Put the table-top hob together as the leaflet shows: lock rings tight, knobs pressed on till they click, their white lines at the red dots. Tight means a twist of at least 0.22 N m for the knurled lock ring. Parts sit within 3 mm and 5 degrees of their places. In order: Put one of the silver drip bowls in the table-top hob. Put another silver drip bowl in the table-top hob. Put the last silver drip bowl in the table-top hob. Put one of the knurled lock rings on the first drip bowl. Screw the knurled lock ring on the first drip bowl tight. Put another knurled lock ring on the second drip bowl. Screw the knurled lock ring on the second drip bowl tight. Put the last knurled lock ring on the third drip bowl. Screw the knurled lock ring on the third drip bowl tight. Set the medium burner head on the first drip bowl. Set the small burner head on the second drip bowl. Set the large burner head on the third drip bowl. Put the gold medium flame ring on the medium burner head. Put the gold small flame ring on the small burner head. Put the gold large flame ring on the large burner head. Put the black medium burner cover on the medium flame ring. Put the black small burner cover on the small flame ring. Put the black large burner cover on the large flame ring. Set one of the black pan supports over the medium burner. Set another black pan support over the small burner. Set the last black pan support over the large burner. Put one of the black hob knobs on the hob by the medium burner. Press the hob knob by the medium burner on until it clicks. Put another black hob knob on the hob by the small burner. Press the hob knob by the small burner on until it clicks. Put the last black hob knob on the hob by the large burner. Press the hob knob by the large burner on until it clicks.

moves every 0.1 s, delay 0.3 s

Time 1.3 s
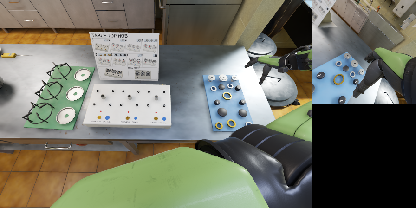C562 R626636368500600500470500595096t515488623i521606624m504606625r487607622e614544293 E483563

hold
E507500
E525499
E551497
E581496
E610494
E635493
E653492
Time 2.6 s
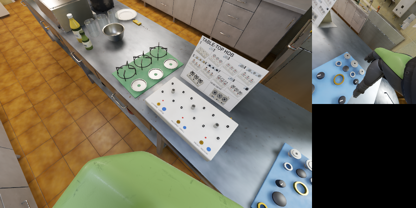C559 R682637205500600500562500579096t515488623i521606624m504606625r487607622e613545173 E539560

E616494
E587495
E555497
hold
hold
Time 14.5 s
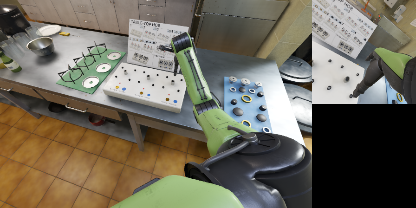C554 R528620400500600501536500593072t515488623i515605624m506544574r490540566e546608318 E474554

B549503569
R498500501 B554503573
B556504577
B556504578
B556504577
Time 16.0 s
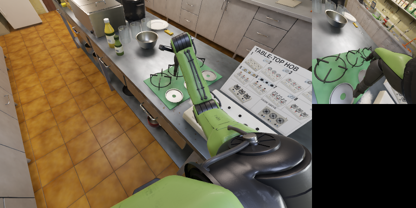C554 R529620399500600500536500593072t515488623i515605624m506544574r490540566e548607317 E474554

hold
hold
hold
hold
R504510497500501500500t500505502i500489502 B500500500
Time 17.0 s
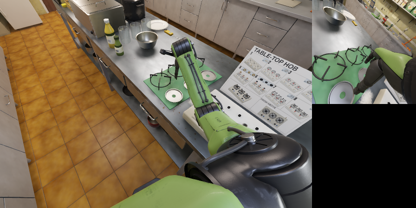C554 R531628398500600500538500593053t515498624i515588623m506544574r490540566e550611314 E474554

R497549501500494500500t500511484i501490495
R497546501500494500500t500511488i501491499
R497540500500494500500t501511494i501490500
R498531500501495500500t502510498i501495500
R499516500t502510499i501496500
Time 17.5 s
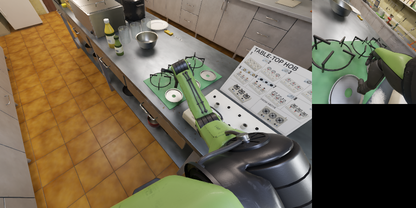C554 R530654398500600499530501595026t516516608i517571608m506544574r490540566e550617306 E474554

Rt500501500i500498499
R500500500500500500500t500502498i501492497m500500498r500500498
R500500500t500501500i500499500m500501500r501500500
Rt501503500m500500501
Rt500502500i500500501m500500501
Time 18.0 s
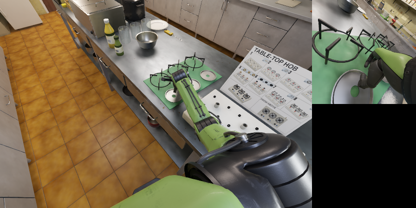C554 R530662398500600500526500597012t517526606i518563607m506543574r490540566e549619305 E474554

Rt500502500i500501500r499500500
Ri500501500r499500500
hold
R500502499
R500504499
R500505499
R500505500500499500500
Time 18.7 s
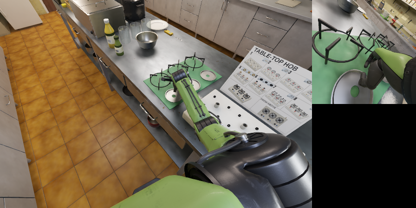C554 R530662398500600500526500597009t518530606i518564607m506543574r490540566e549619304 E474554

R500505500
R500505500
R500505500500499500500
R499505500
R499505500
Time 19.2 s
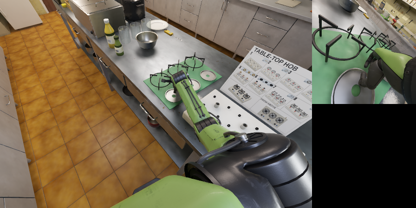C554 R530665398500600500525500597009t518530606i518564607m506543574r490540566e549619304 E474554

R499505500500499500500
R500505500
R500506500
R500500500t500499501
Rt501498502
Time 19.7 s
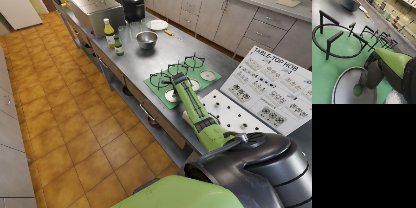C554 R530667398500600500523500597008t517530606i518564607m506543574r490540566e549619304 E474554

hold
hold
hold
hold
R501500500t500504501i500496501
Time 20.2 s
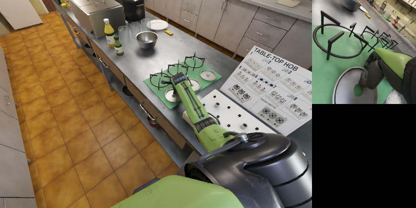C554 R529667398500600500523500597009t517530606i518564607m506543574r490540566e549619304 E474554

hold
Rt500504500i500495500
Rt500503500i501494500
Ri501494500
Rt500502500i501495500
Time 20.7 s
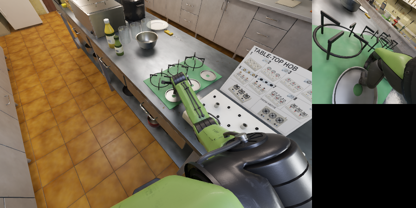C554 R530667398500600500523500597003t518533607i518560608m506543574r490540566e549619304 E474554

Rt500502500i501495499
Rt500502500i500499499
Rt500503500
hold
Rt500501500
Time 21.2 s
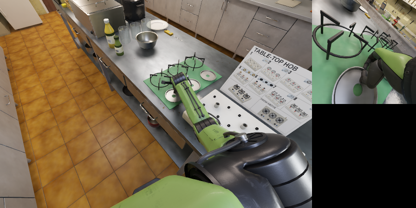C554 R530667398500600500523500597000t518537606i519554608m506543574r490540566e549619304 E474554

Rt501503498i501495498m500500499r500500499
Rt501509495i502490494m500500497r500500497
Rt502514492i503486491
R500494500500501500500m500500497r500500497
R500483500500502500500i503486491m500500497r500500497
R500468500500504500500t502514491m500500497
R499455500500505500500m500500497r500500497
R499446500500506500500m500500497r500501497
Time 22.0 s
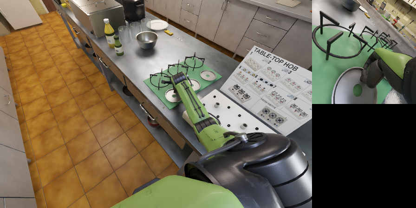C554 R530664398500600500525500597000t518539606i519553608m506544570r490540562e549619304 E474554

R500443500500506500500
R498442501500505500500m500500497r500501498
R496443502
R491450506499499500500m500501498r500501498
R483465512499494500500
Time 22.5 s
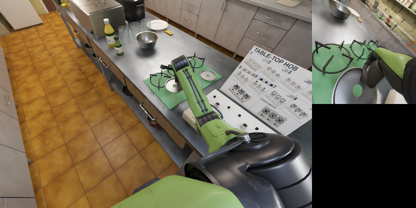C554 R530637398500600501534499594000t518539606i519552608m506544566r490541558e550614310 E474554

R481481513500492500500
R488492507
hold
hold
hold
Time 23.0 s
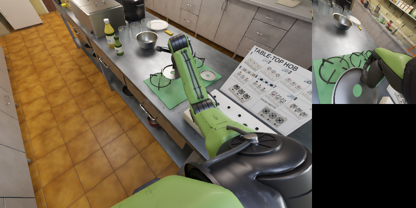C554 R523621402500600501527499596000t518539606i519552608m506545564r490542556e544607318 E474554

B498500497
B493500489
B485500476
R503498498 B476501461
B468501449
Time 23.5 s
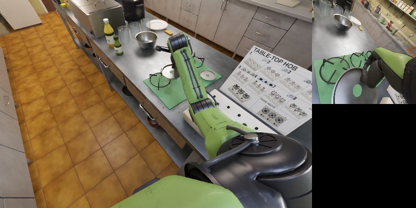C554 R523621402500600501527499596000t518539606i519552608m506545564r490542556e544607317 E474554

B461502440
B457503432
R500499498 B454503426
B452503425
B452503425
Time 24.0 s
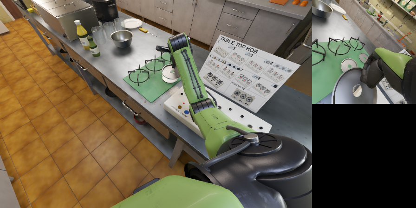C554 R523621402500600501527499596000t518539606i519552608m506545564r490542556e544607318 E474554

B454503427
B457503432
R498499500499500500500 B462502441
B468502451
B476501463
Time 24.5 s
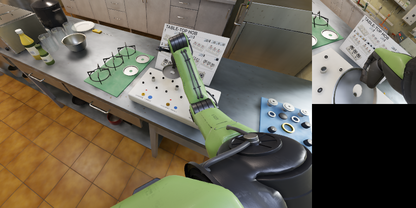C554 R523621402500600501528499596000t518539606i519552608m506545564r490542556e543607318 E474554

R498501501 B485501476
B493501490
R497501502
hold
hold
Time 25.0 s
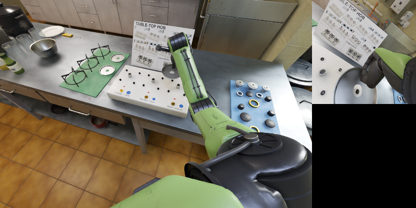C554 R523621402500600500527500596000t518539606i519552608m506545564r490542556e543607319 E474554

hold
hold
hold
R499500501
hold
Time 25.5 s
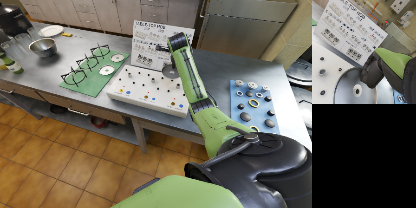C554 R523621402500600500527500596000t518539606i519552608m506545564r490542556e543607319 E474554

hold
hold
R511505500499505501500
R522512502498511501500
R530521502498514501500
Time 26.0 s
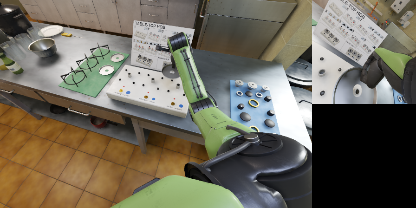C554 R523621402500600500527500596000t518539606i519552608m506545564r490542556e543607319 E474554

R532528502498514501500
R525535501499510501500
R515538501499505501500
R505535500
R500527500500498500500
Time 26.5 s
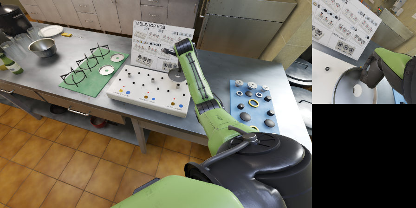C554 R536633404498600497547504588000t518539606i519552608m506545564r490542556e550608317 E474554

R499515500
hold
hold
hold
hold
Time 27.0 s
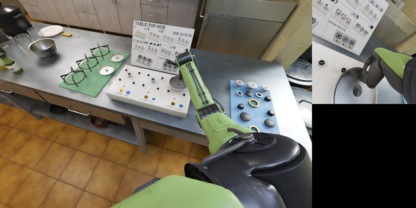C554 R538645404497600497546504588000t518539606i519552608m506545564r490542556e551610314 E474554

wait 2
R500501500
R499503499
R499505499500499500500
R499505500
R499505500
R499505500
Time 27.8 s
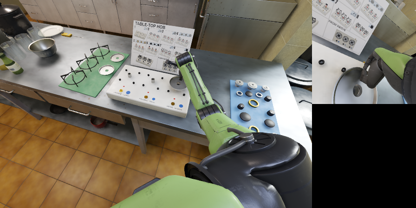C554 R538646404497600497546504589000t518539606i519552608m506545564r490542556e551611313 E474554

R499506500501499500500
R499506500
R499505500500499500500
R499505500
R498505500
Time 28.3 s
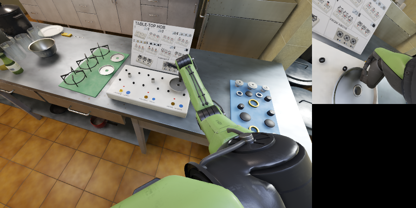C554 R538649404497600498545503589000t518539606i519552608m506545564r490542556e551612312 E474554

R499505500500499500500
R499505500
R499505500500499500500
R499505500
R499505500500499500500
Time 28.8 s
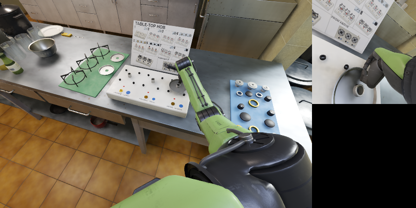C554 R538652404497600497543503590000t518539606i519552608m506545564r490542556e550612312 E474554

R499504500
hold
hold
R500500500
hold
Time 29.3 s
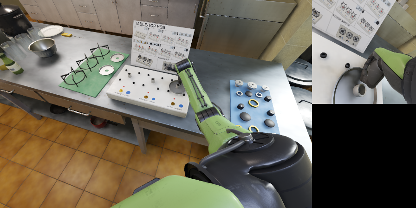C554 R537654404497600498542503591000t518539606i519552608m506545564r490542556e550613312 E474554

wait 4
R499500500t500508496i501493496
Rt500501500i500499500
Rt500498500i500501500
Rt500497500i500503500
Rt500496500i500504500
Rt500492501i499510499m500500502r500499502
Rt500490502i499508500m500499506r500499505
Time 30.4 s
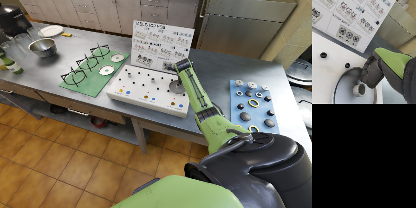C554 R537654404497600497542503591000t518538606i519553608m506545564r490542556e550613312 E474554

Rt500489503m500500506r500498506
Rt500490501m500500506r500499506
Rm500500505r500500505
R499494496500501500500t501491501r500500503
R499483495500502500500t501491500r500500502
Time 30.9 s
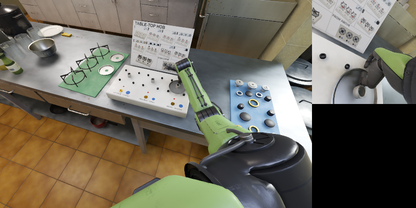C554 R537654404497600497542504591007t517532606i518563608m506544569r490540562e549612312 E474554

R500468496501503500500m500500501
R500456496501504499500t501491501
R503450496501505499500t500500502
R507449499501505499500t500507501
R517455498500508499500t500507500
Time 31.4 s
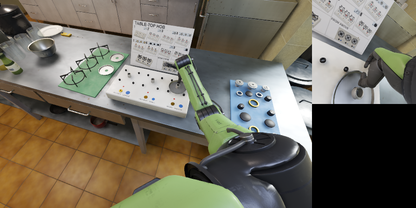C554 R537646404497600497545504589014t518524605i518563608m506544574r490540566e550610314 E474554

R529464494500513499500
R536476490501516498500t500502500
R536488490501516499500
R528497493500512499500
R514500497499506499500
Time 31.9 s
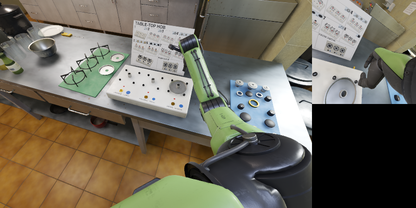C554 R546623402499600499559501580009t518530606i518563608m506544574r490540566e557604318 E474554

hold
R499500500500500500500
hold
R500500499 B501500502
B502500509
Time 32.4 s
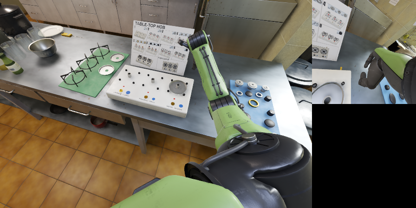C554 R555621400500600500570501571008t518531607i518563608m506544574r490540566e561602318 E474554

B505500519
B507500529
B509500536
R498500501 B511500545
B513501553
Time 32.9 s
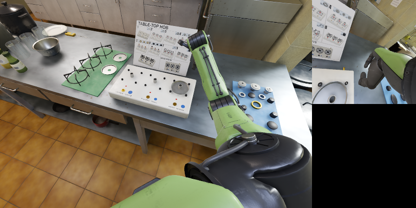C554 R555621400499600500570500571008t518531607i518563608m506544574r490540566e559602320 E474554

B515501560
B516501565
B517501570
B517501574
R499499499 B518501578
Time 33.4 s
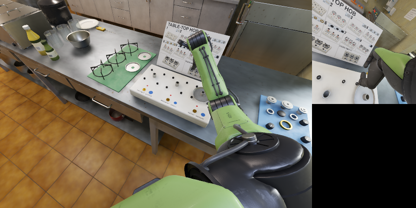C554 R554621400499600500570501571008t518531607i518563608m506544574r490540566e557602321 E474554

B518501579
R498500500 B518501578
B517501577
B517501574
B516501571
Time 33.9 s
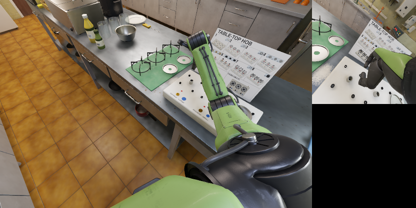C554 R554621400499600500570501571008t518531607i518563608m506544574r490540566e557602321 E474554

B515501566
B513501560
B511501552
R501499499 B509501544
B507501536
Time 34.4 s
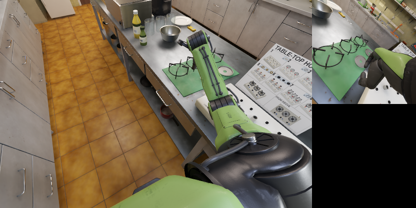C554 R554621400499600500570501571008t518531607i518563608m506544574r490540566e558602320 E474554

B505501527
B503501517
R501500500 B502501506
B507501494
B516501481
